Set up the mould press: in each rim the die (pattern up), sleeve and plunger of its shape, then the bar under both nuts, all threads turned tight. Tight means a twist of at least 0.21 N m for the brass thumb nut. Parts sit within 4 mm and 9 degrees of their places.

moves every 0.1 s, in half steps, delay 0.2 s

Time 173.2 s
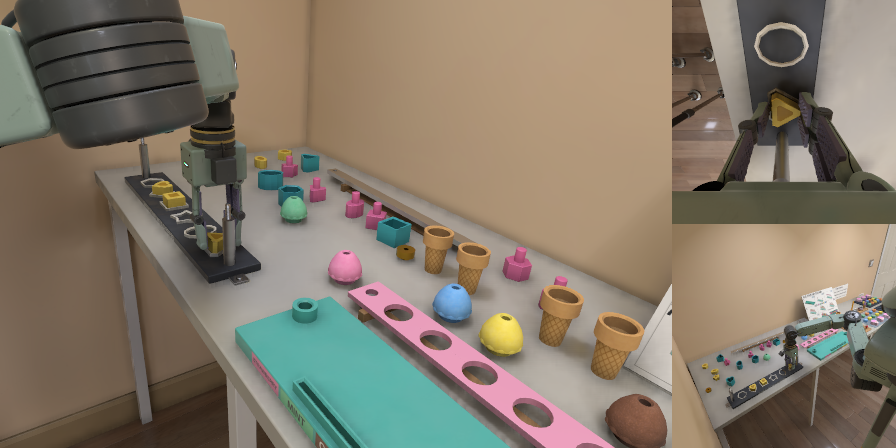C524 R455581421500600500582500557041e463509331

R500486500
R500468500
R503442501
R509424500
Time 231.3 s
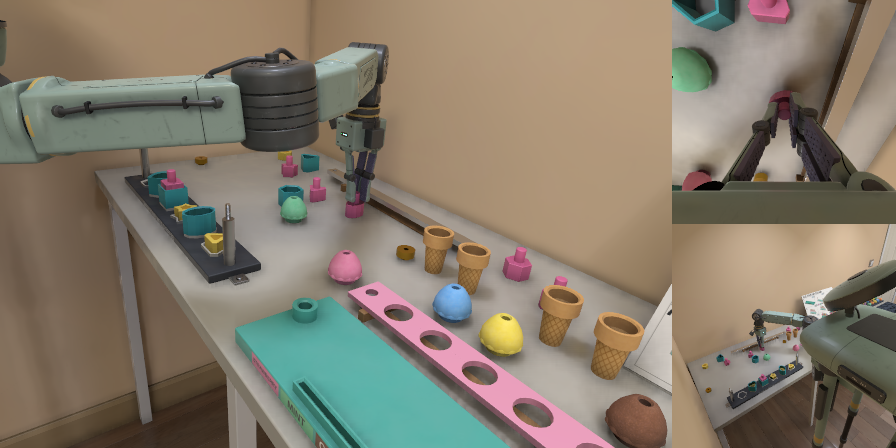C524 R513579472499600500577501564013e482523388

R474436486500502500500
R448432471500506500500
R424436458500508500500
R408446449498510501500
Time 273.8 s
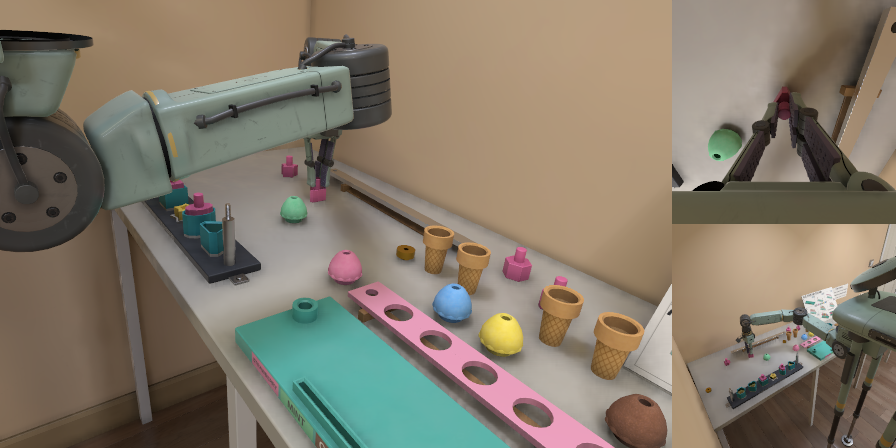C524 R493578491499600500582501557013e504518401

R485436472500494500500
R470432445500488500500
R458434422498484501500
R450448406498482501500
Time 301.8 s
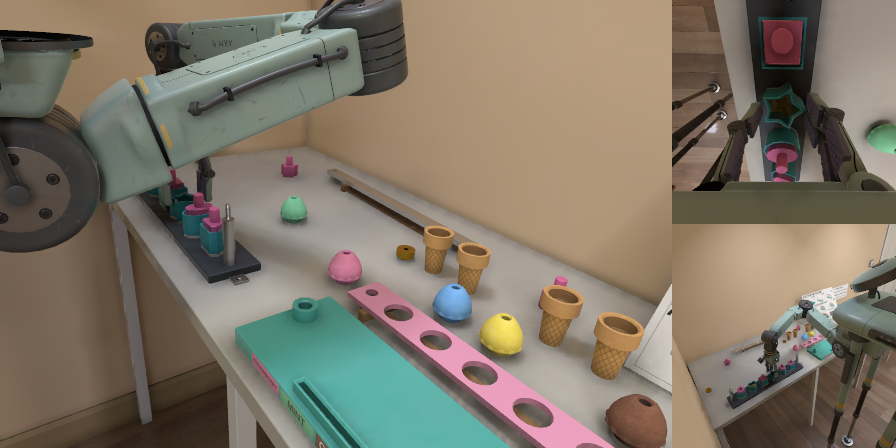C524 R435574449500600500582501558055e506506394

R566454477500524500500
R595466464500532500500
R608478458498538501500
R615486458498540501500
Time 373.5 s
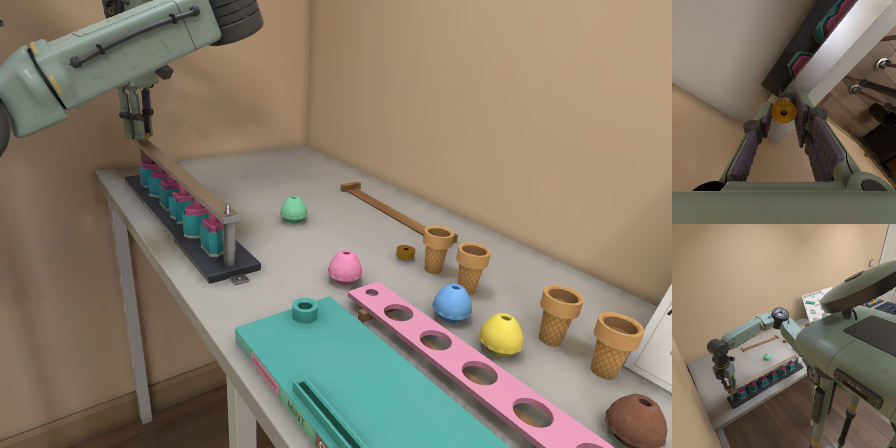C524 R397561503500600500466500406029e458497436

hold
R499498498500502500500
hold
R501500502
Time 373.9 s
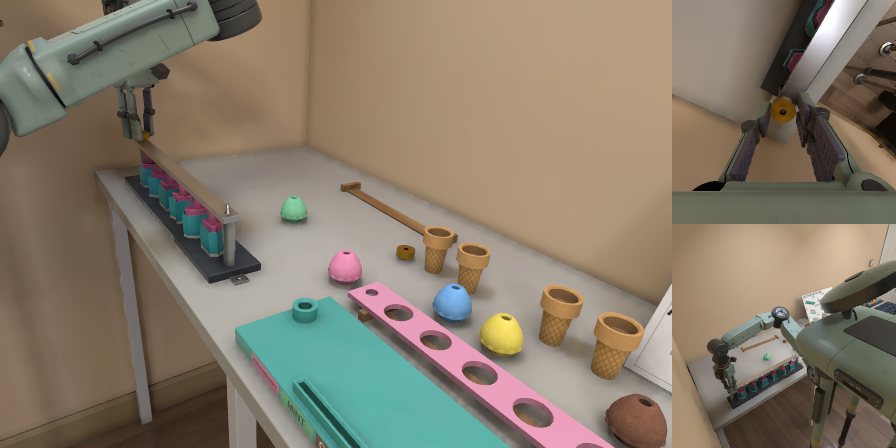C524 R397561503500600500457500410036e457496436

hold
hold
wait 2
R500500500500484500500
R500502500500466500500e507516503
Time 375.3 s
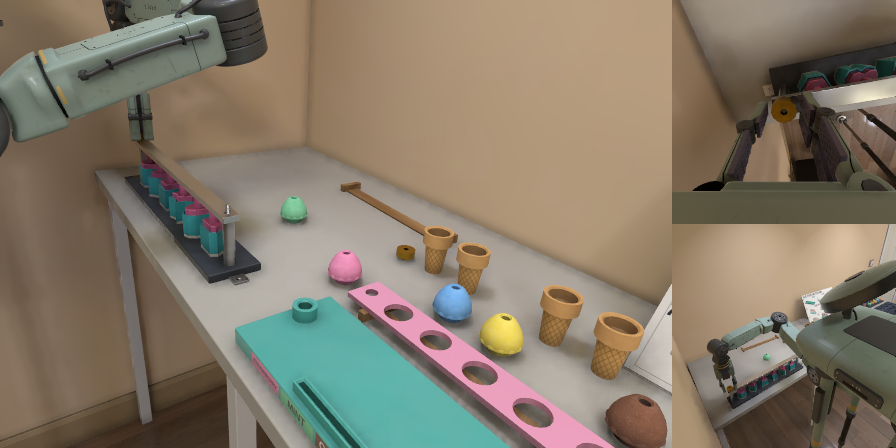C524 R397561503500600500550500413041e460506438

R500500500500390500500
R500500500500388500500e504532507
R500500500500390500500
R500500500500388500500e501508502
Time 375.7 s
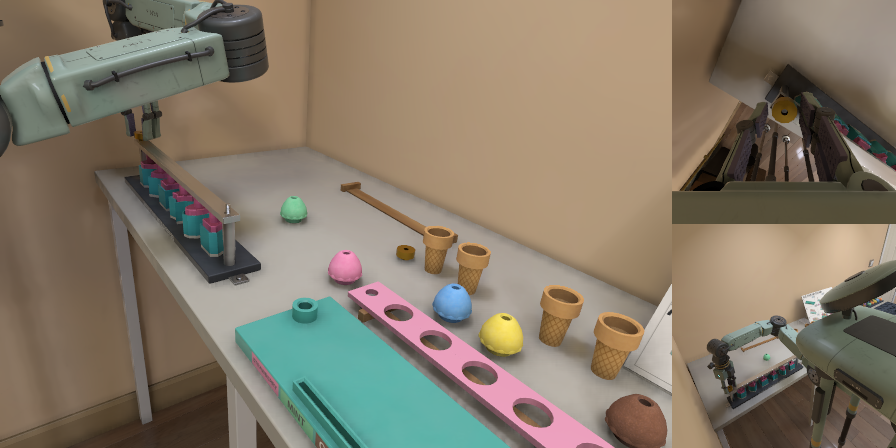C524 R397561503500600500597500476041e461511440

R500500500500390500500e499492498
R500500500500390500500
R500500500500390500500e501508502
R500500500500388500500e499490498
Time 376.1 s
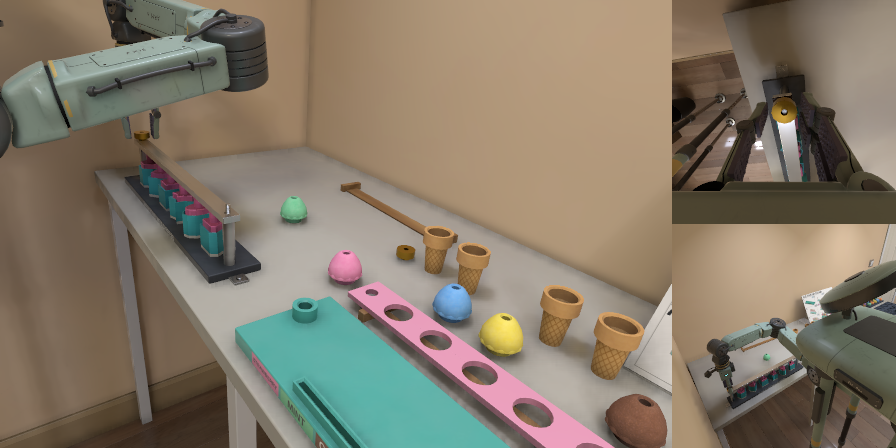C524 R397561503500600500585500553041e461514441

R500500500500386500500
R499500498500390500500
R500502500500390500500e499492498
R500500500500390500500
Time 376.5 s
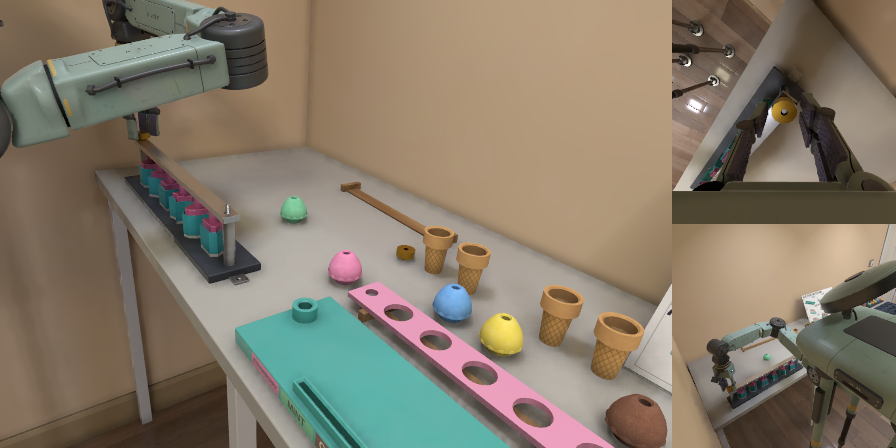C524 R397561503500600500520500598041e461514441

R500498500500390500500
R500500500500388500500e499512506
R501502502500388500500e497488499
R500500500500390500500
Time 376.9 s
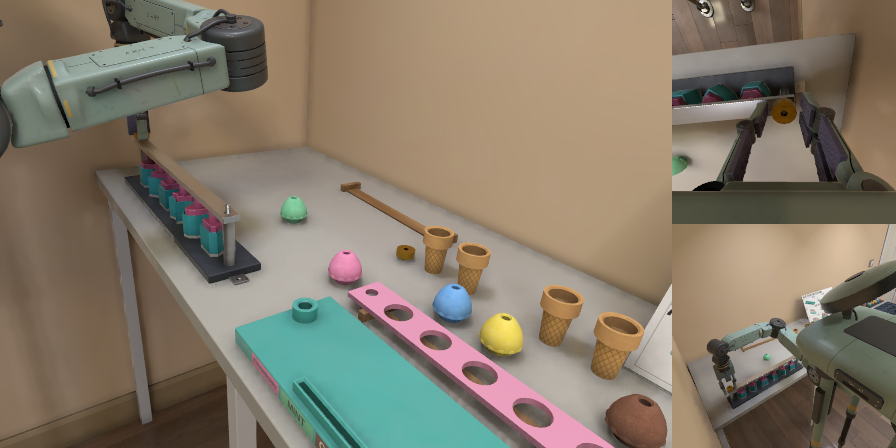C524 R397561503500600500443500582041e461515441

R500500500500400500500
R500500500500412500500e500500500
R500500500500432500500e498478494
R500498500500454500500
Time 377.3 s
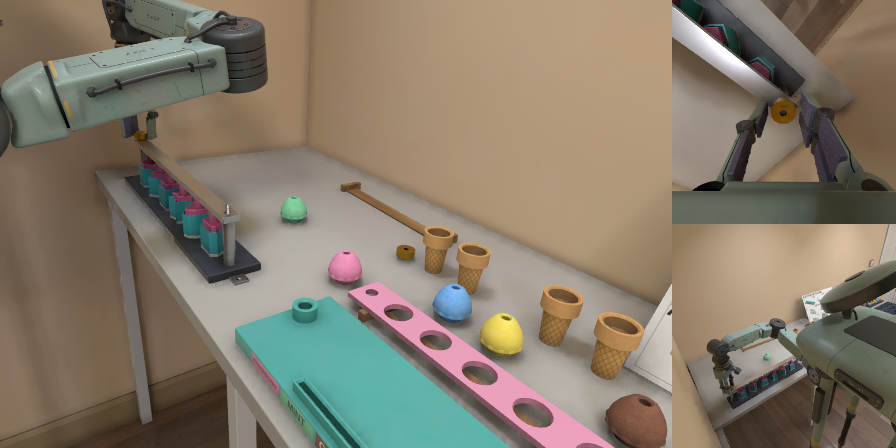C524 R397561503500600500402500519041e461515441

R500500500500474500500
R500500500500486500460
hold
hold
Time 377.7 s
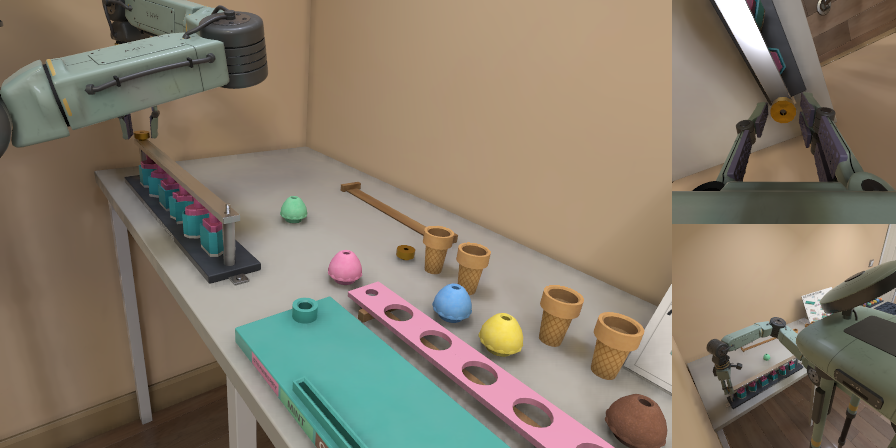C524 R397561503500600500402500482041e461513440

hold
hold
R499500498500516500500
R499500498500534500500
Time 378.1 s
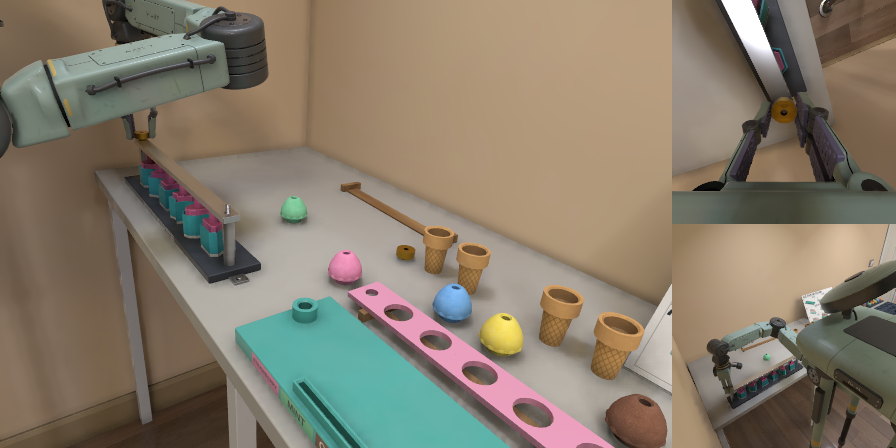C524 R397561503500600500402500480030e461513441

R499500498500554500500
R497500499500574500500
R497500499500592500500
R497500499500606500500
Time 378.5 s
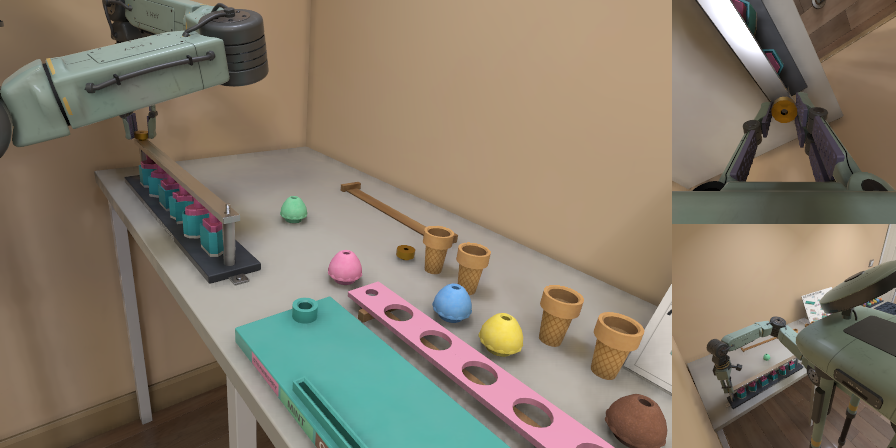C524 R397561503500600500400500502029e460511440

R497500499500608500500
R497500499500612500500
R497500499501610502500
R497500499500610500500e498488497
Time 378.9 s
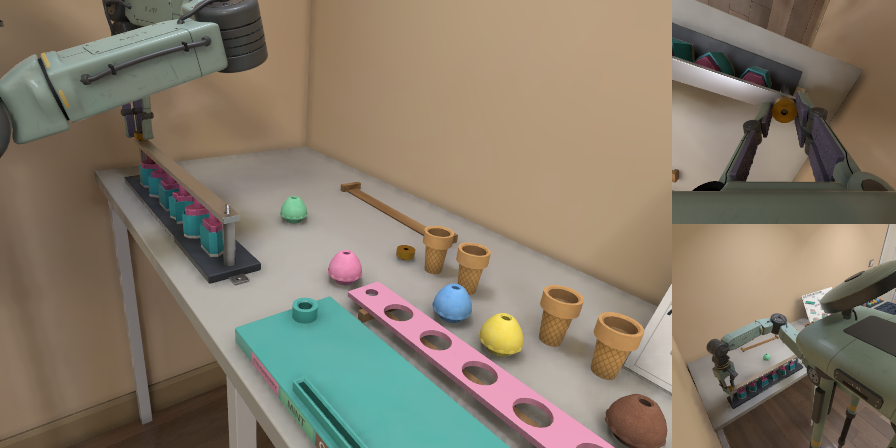C524 R397561503500600500426501567029e460506439

R497500499500612500500e499494498
R497500499501610502500e497494499
R497500499502608499500e502502499
R497500499502608499500
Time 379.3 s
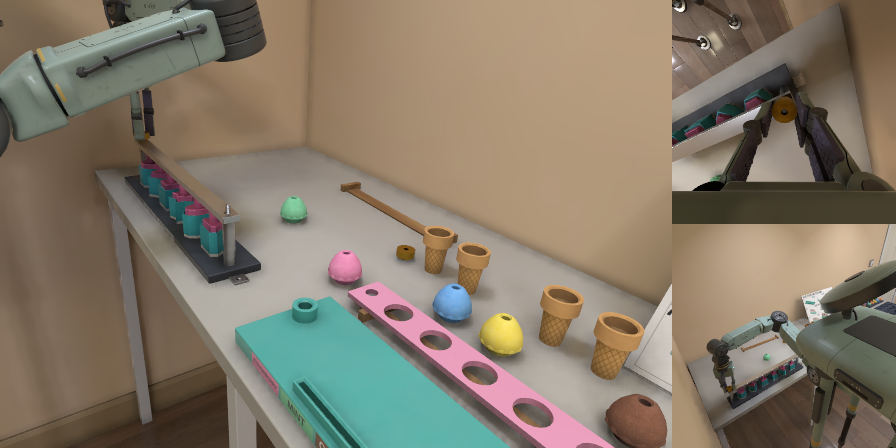C524 R397561503500600499495501600029e459503438

R498500501503608501500e502502499
R498500501503610501500e502502499
R498500501500610500500
R498500501500612500500e500500500
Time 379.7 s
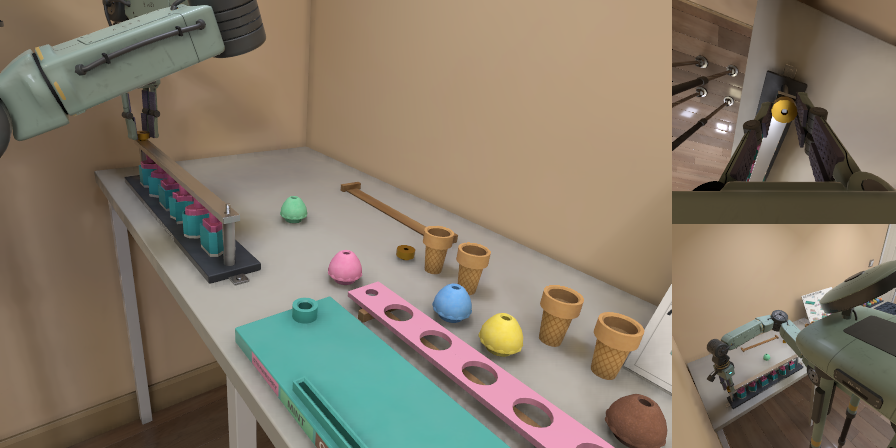C524 R397561503500600500567500574029e459502437

R498500501500610500500e501506502
R498498501500610500500e500500500
R500498500502610499500e501504502
R500498500502610499500
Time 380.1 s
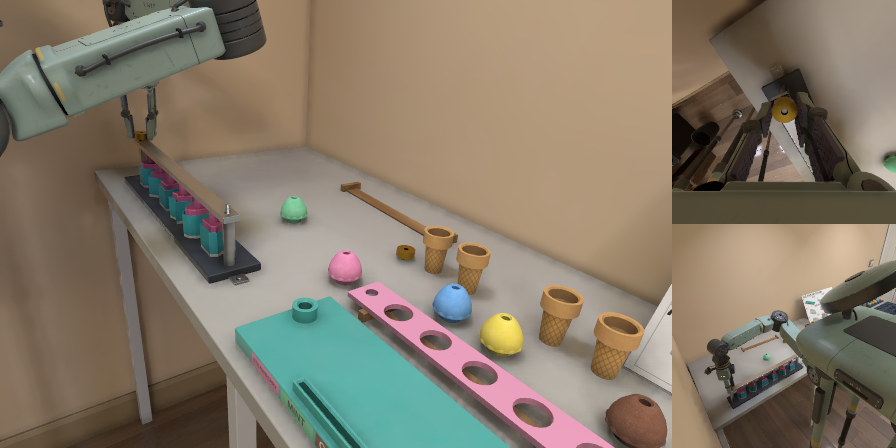C524 R397561503500600500600500505029e459502437

R500498500500608500500e500500500
R500498500500608500500e501506502
R500498500500598500500
R500498500500588500500e499494498
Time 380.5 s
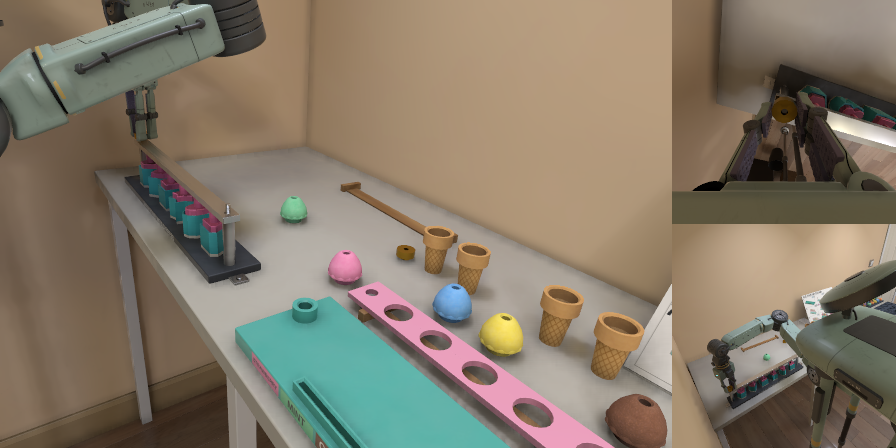C524 R397561503500600500573500432029e459502437

R499498498500568500500e502510503
R498500497498546501500
R496500498498528501500
R494500499498516501500
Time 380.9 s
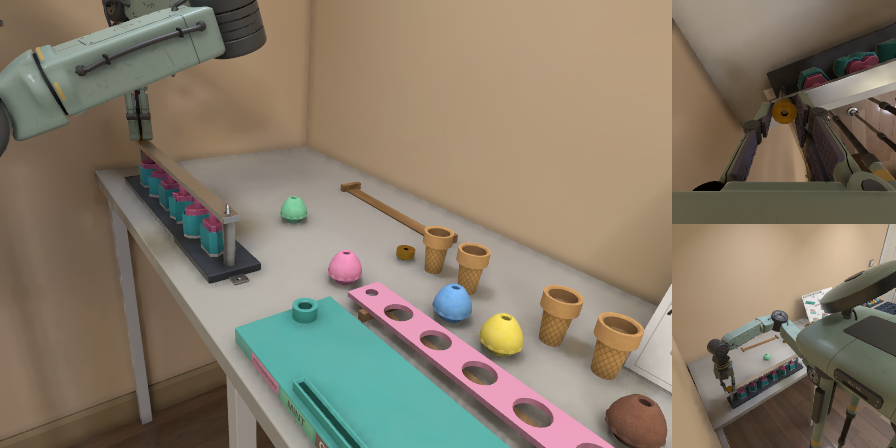C524 R397561503501600501521501402029e459503437

R494500499
hold
hold
R494500499501514502500
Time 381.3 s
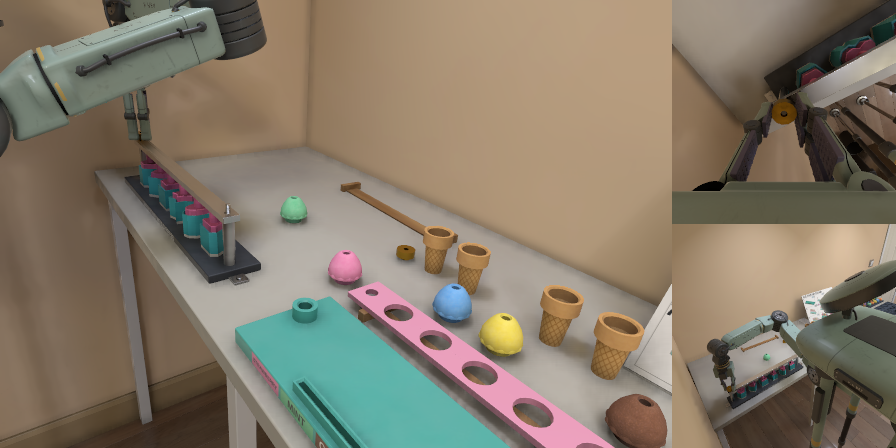C524 R398561503501600500509500400029e459502437

R494500499501526502500
R494500499501532502500
R494500499499532503500
R494500499499528503500
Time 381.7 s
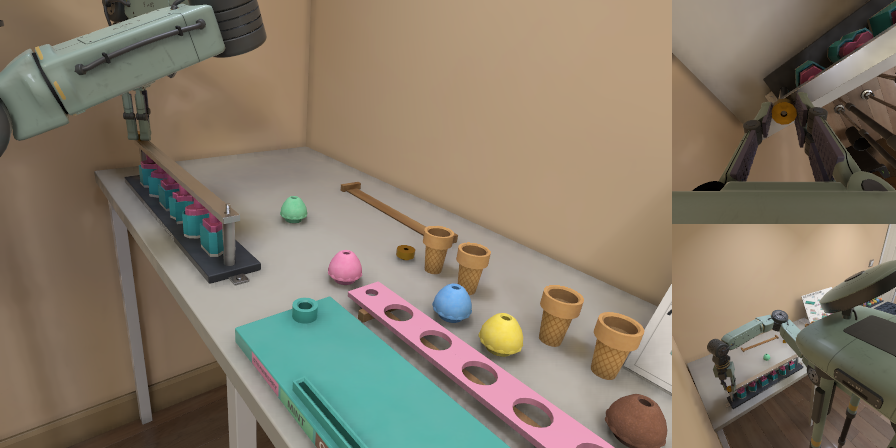C524 R398561503501600500498500400029e459501437

R494500499499522503500
R496500500501514502500
hold
hold
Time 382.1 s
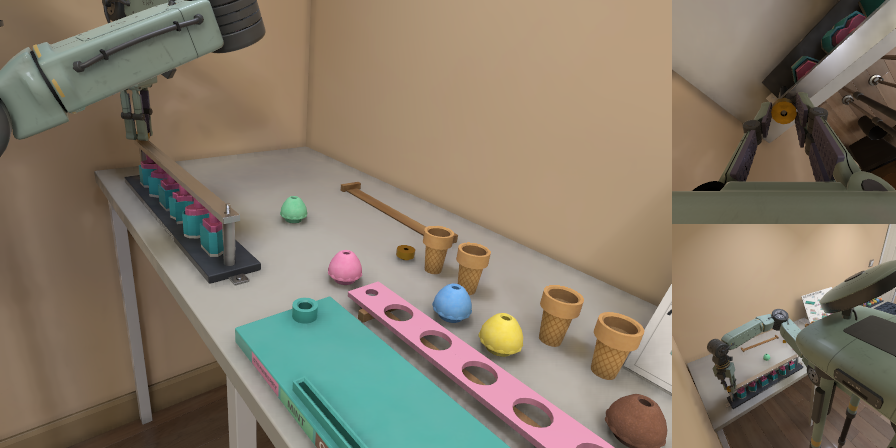C524 R397561503501600500484500401030e458500437

R496500500500516500500e499502503
R496500500500528500500
R497500499501532502500
R499500498501530502500
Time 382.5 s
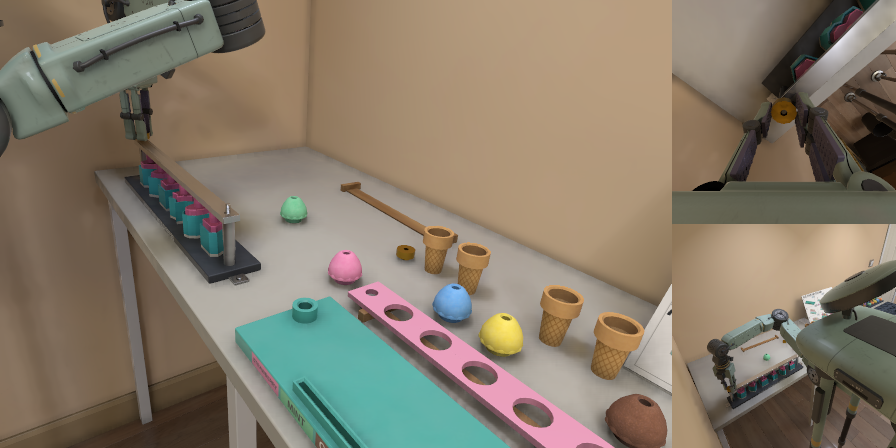C524 R397561503501600500478500403030e458500437

R501500497500526500500
R499500498498520501500
R499500498498512501500
hold
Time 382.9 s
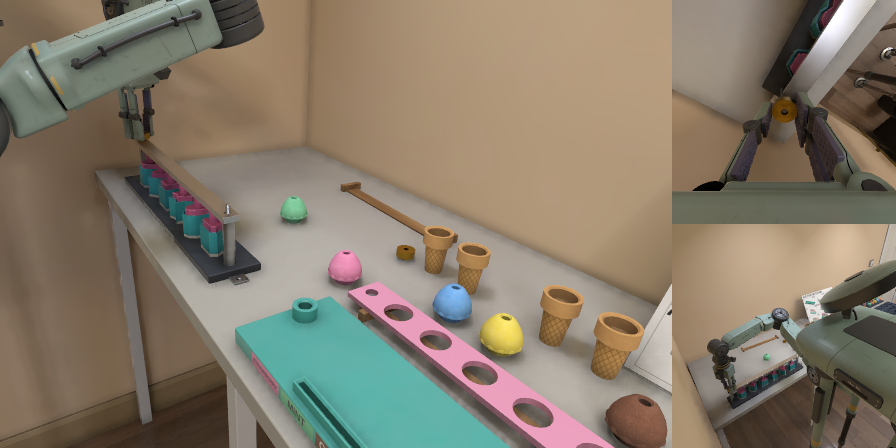C524 R397561503500600501460501408029e458498436

hold
R499500498500502500513
hold
hold
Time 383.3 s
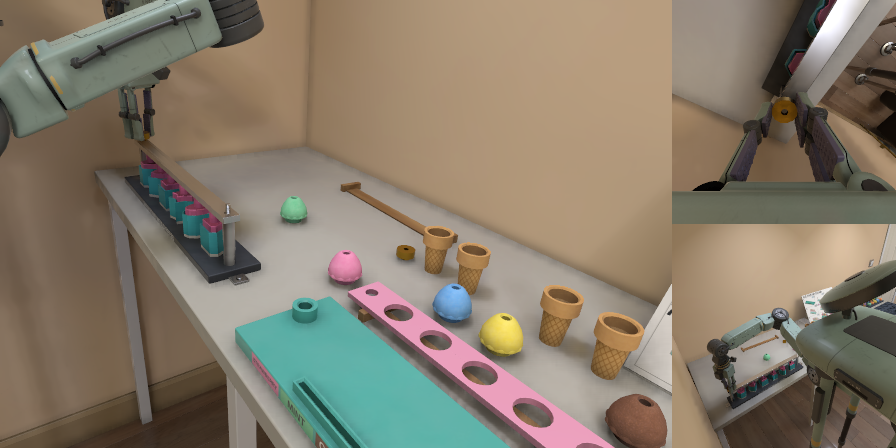C524 R397561503500600500457500410029e458498436

hold
R500498500
R500484500
R502468499500498500504
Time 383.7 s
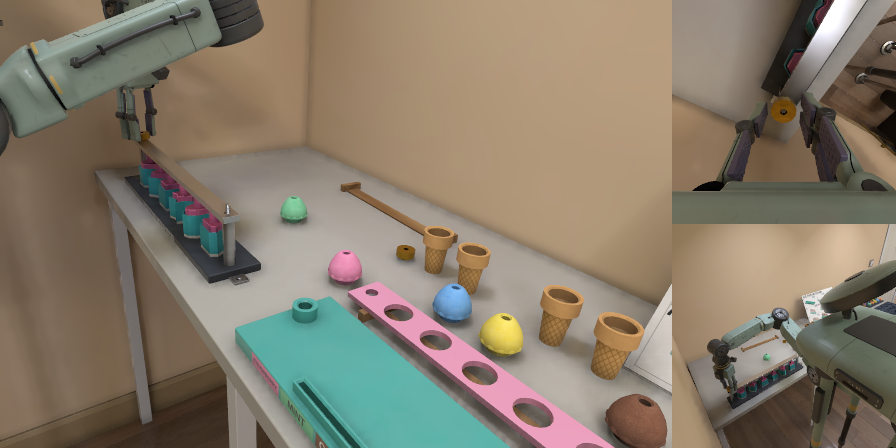C524 R397561503500600500456500410042e458498436

R512456493500492500500
R526452486500484500500
R555464470500468500500
R584476454500450500500e549522431
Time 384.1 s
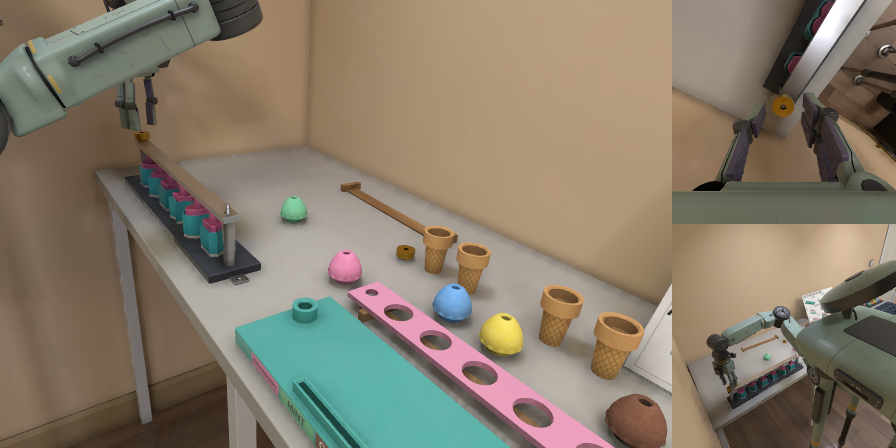C524 R398554502500600501460501408046e458495435

R603492442498438501500e558540416
R612502438497432499500e557548407
R618510435499428498500e551552401
R616512436499428498500e541548401
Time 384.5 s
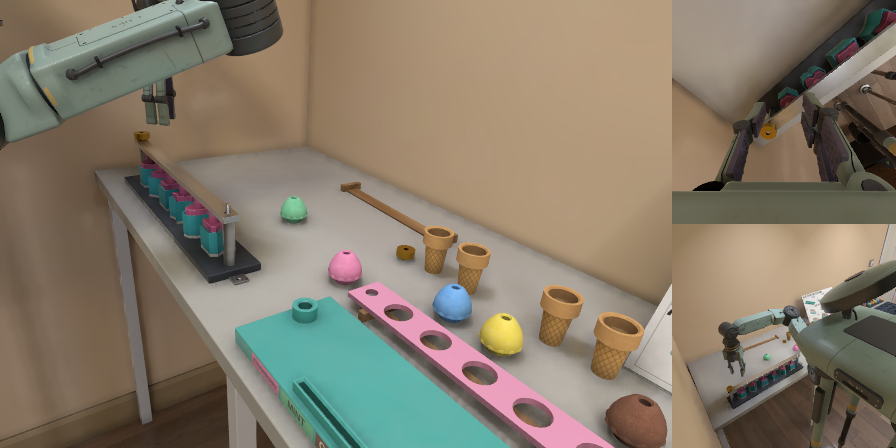C524 R416550492499600501496501400046e467499421

R616516436499430498500e526524396
R618518435499428498500e517516392
R618520435499428498500e507506396
R614522437497430499500e502512406
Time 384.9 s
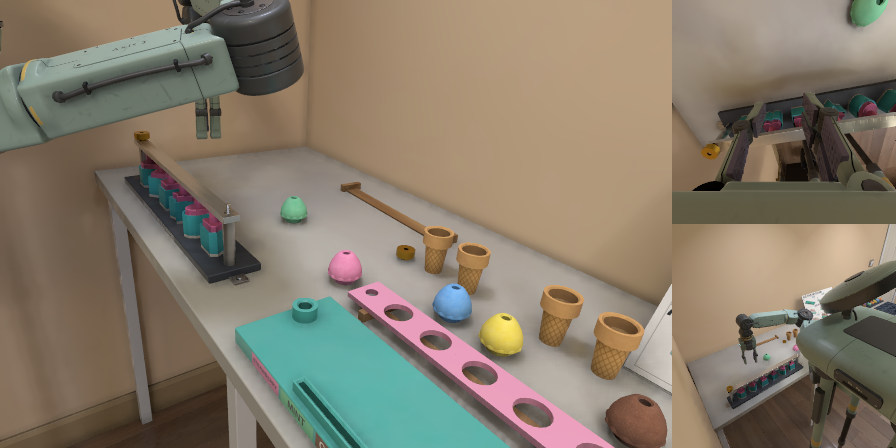C524 R441552479500600501546501411046e475508400

R614520437499430498500e495506411
R614522437499430498500e495516421
R618520435499428498500e493518429
R616522436500428500500e488508436
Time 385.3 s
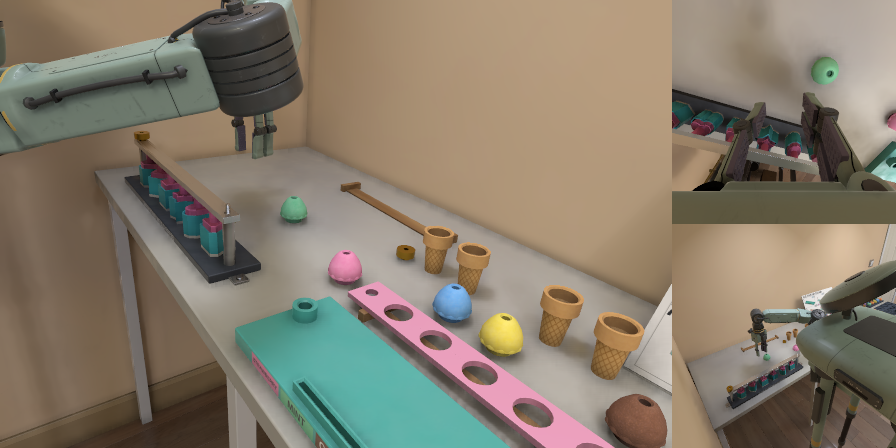C524 R465557465500600500583501445046e476510379

R614522437500428500500
R614520437499428498500
R612522438499430498500
R616524436499428498500
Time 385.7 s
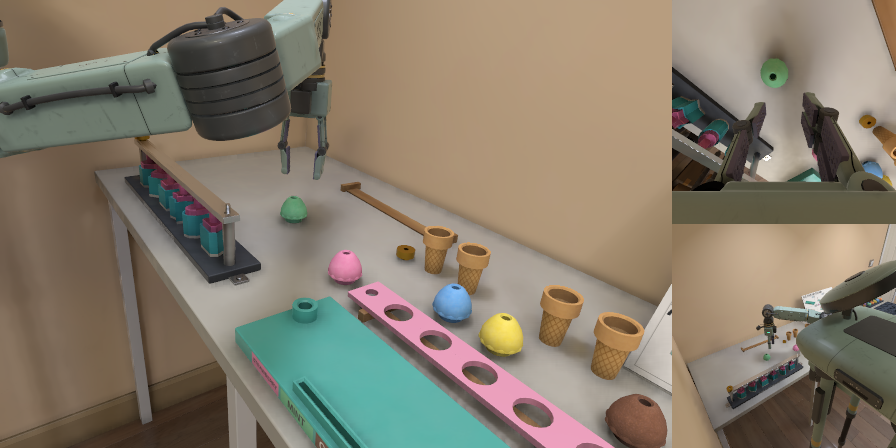C524 R489561452499600500600501493046e474514365

R612526438499430498500
R611528439501432497500
R602534445501436497500
R592540451499442498500
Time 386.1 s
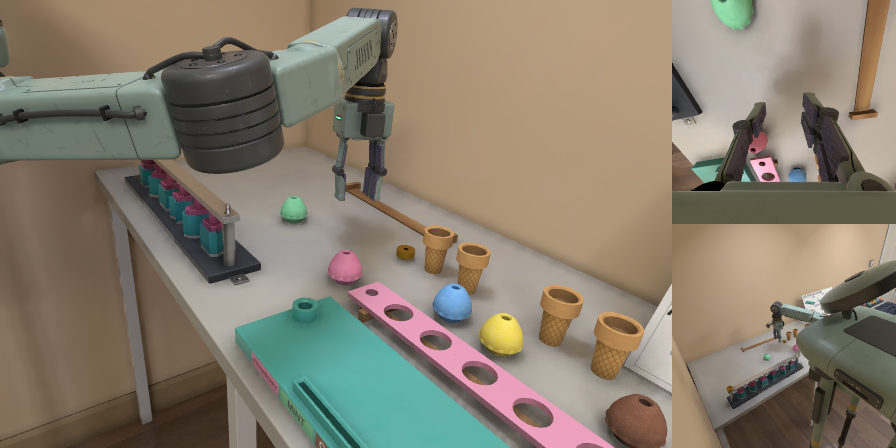C524 R514566438499600500590501543046e474520359

R570546465499454498500
R547548477499470498500
R522540491501484497500
R507528500
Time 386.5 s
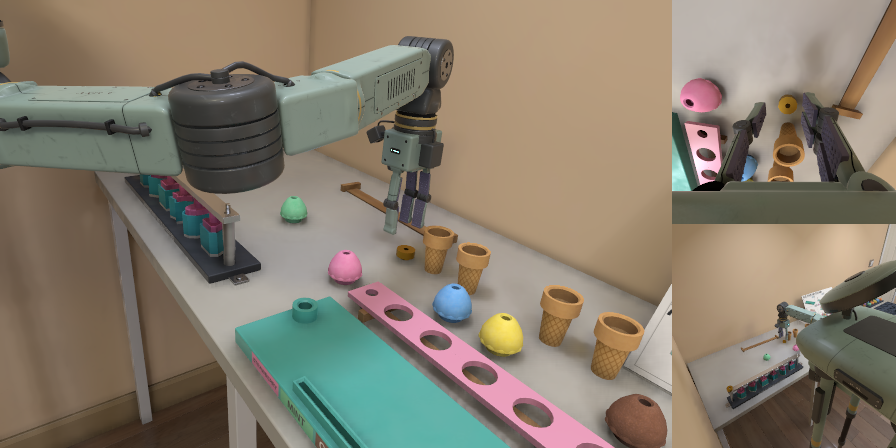C524 R531575428499600500568501573046e474525359

R499514503
R499504503500500500500
hold
hold
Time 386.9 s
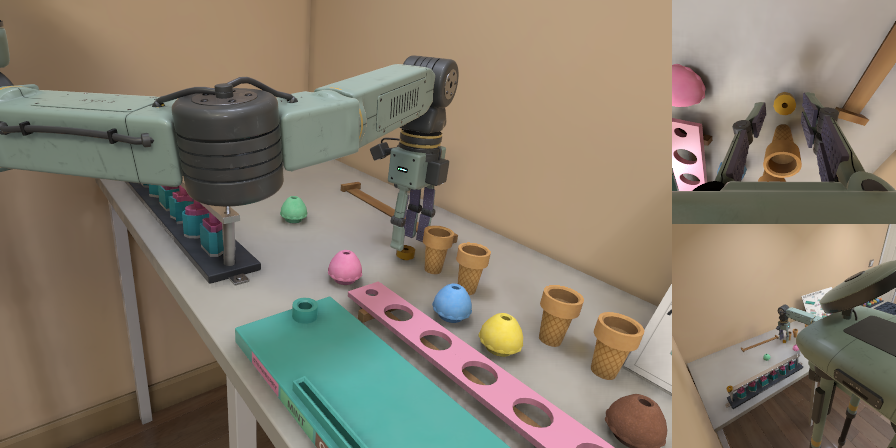C524 R533580428500600500565500576046e474528359

hold
R500496500500492500500
R500492500500482500500
R500492500500472500500
R500498500500466500500
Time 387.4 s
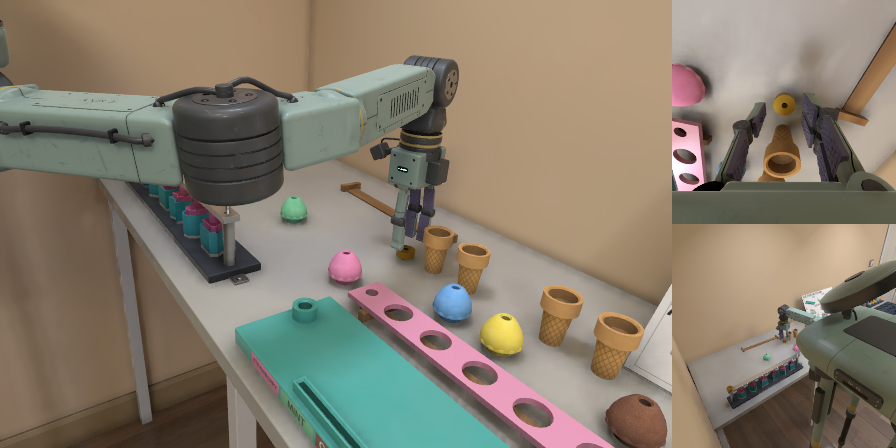C524 R533580428500600500564500577046e474528360

R502516499500472500500
R502532499500484500500
R500532500500492500500
R500524500
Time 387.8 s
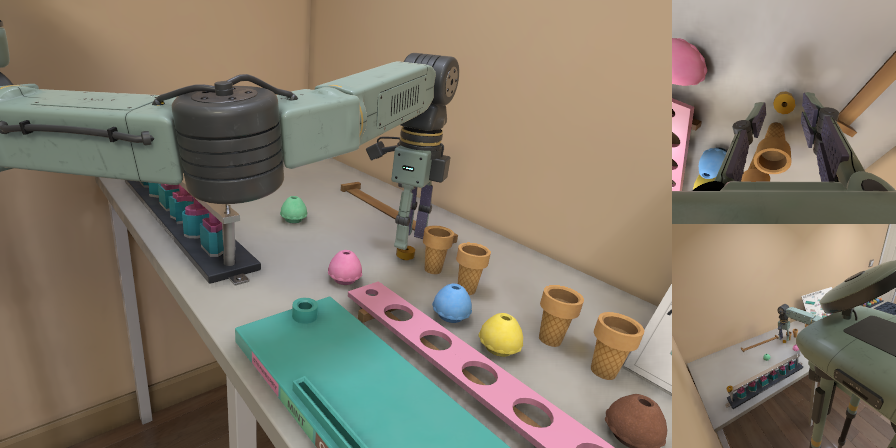C524 R533580428500600500546500589046e474528360

R500512500
R500506500
hold
R500502500500500500460
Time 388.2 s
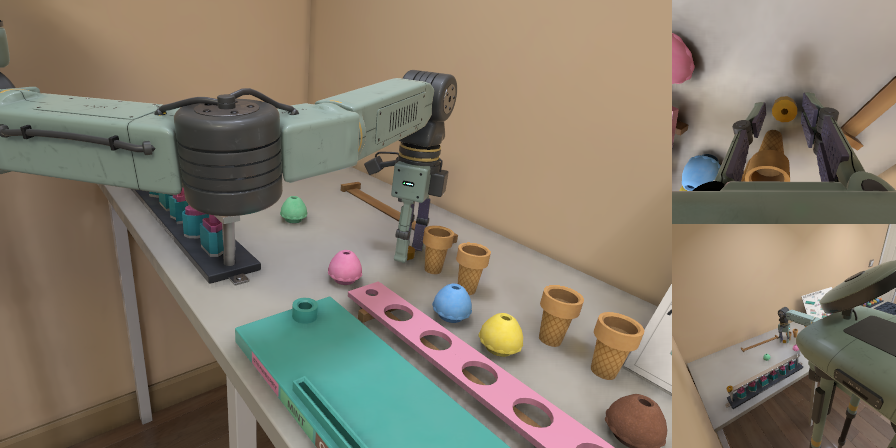C524 R533585428500600500543500590046e475530359

R500502500500500500460
R501502502500500500460
R501500502500500500460
R500500500500500500465
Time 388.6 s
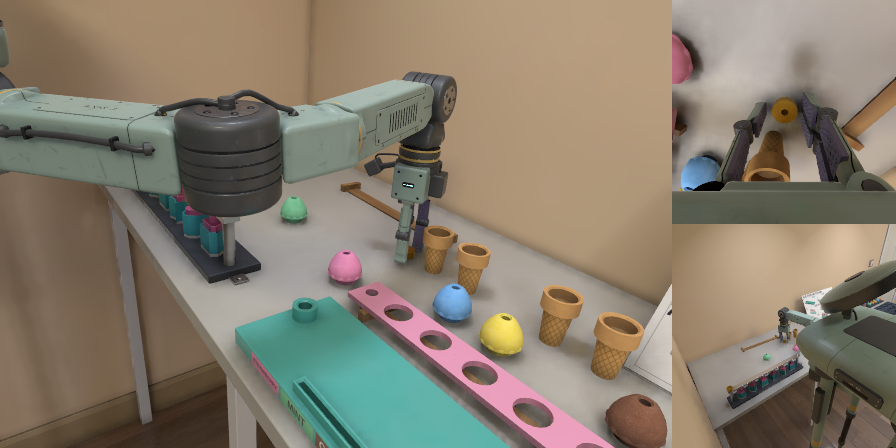C524 R533586428500600500543500590043e474531359

hold
hold
hold
hold
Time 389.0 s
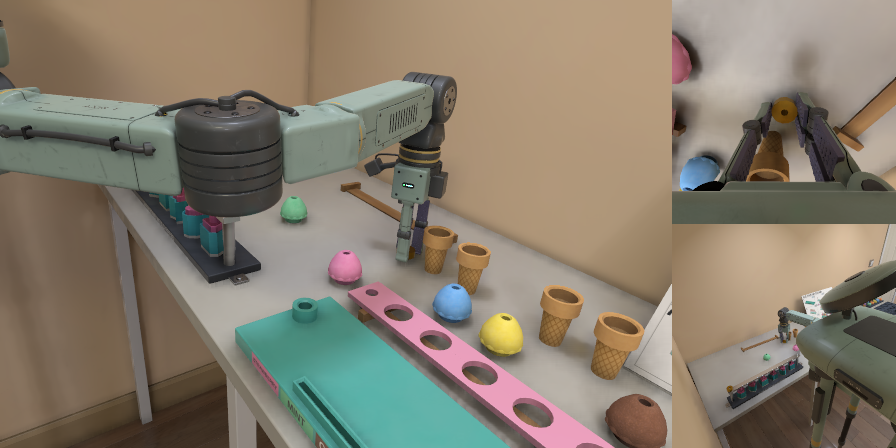C524 R533586428500600500543500590030e475531359

hold
hold
hold
R498486501
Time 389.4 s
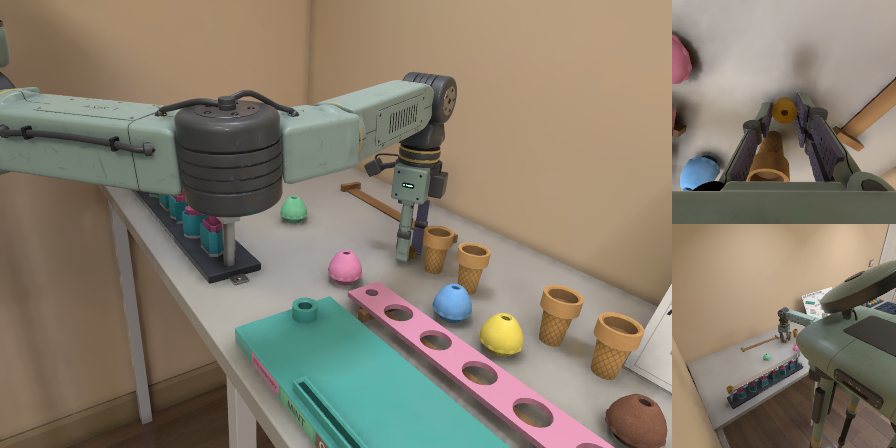C524 R533586428500600500543500590029e475531359

R494472499500498500500
R481454496500490500500
R463444490500480500500
R440436484500468500500
R418432479500456500500
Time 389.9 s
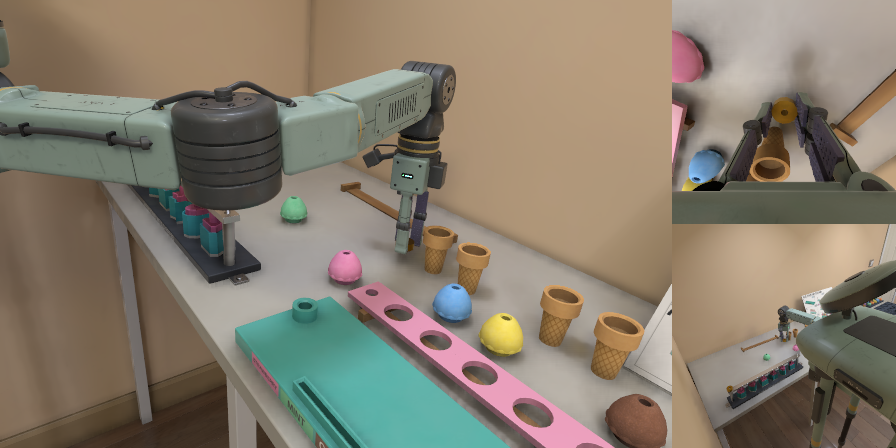C524 R531580428500600500540500591029e474528358

R406436474498450501500e465450441
R397440473499446503500e461448442
R395444472499444503500e456442445
R395448472499442503500e453452445
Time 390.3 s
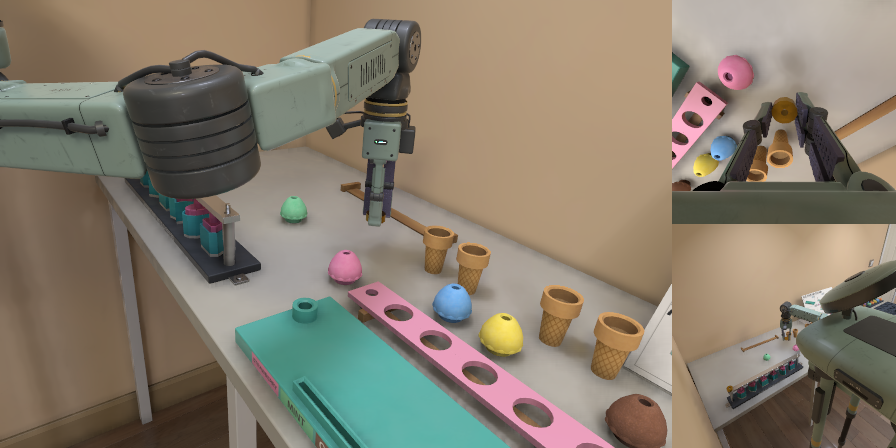C524 R516567423501600500513500599029e468520347

R392452471499442503500e456468450
R389454471499440503500e452470450
R390460472499442503500e448462455
R393466473498442504500e454478458
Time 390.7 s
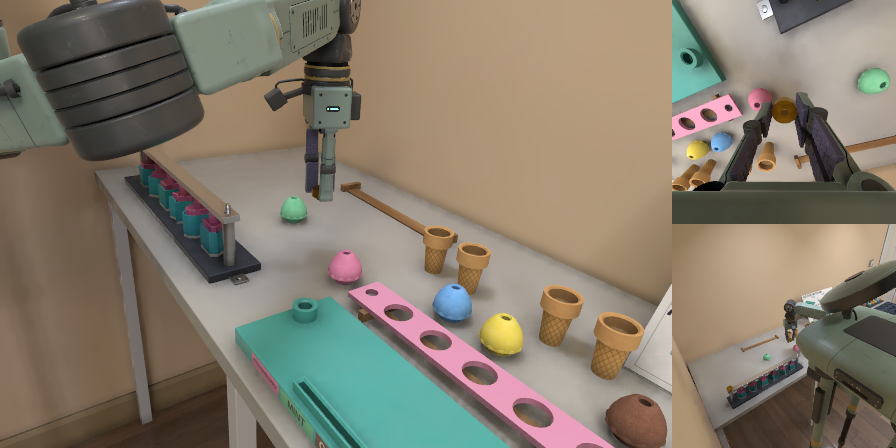C524 R493556418501600500472500596029e459511335

R401478475499448503500e466502465
R418492479499456503500e476516470
R440510484499466503500
R460526490499478503500
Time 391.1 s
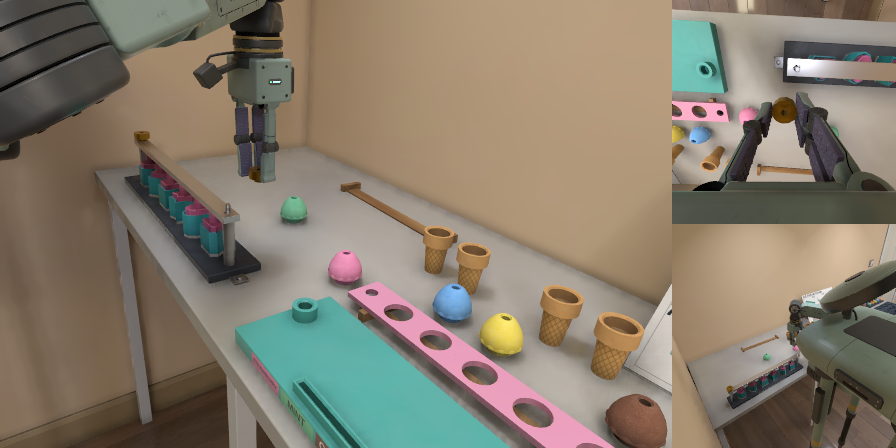C524 R471549412501600500436501577029e449507326

R482528497499490503500
R494524499
R500512500
hold
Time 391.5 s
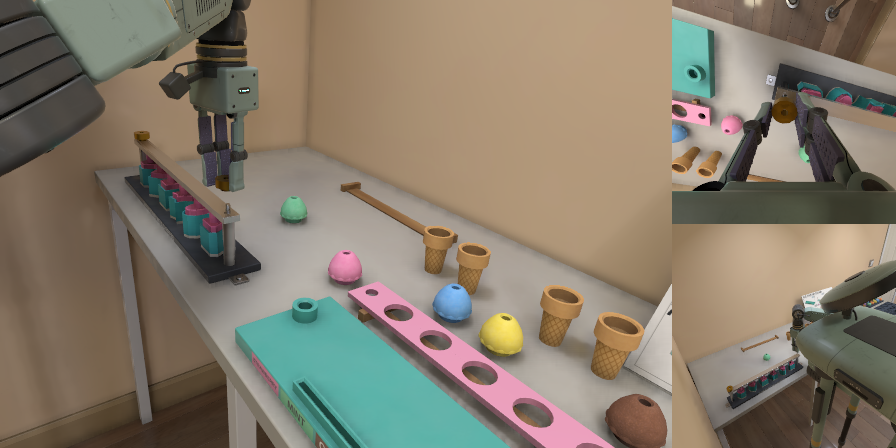C524 R462553410500600500424500565029e447511323

hold
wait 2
R502508499
R502518499
R502522499
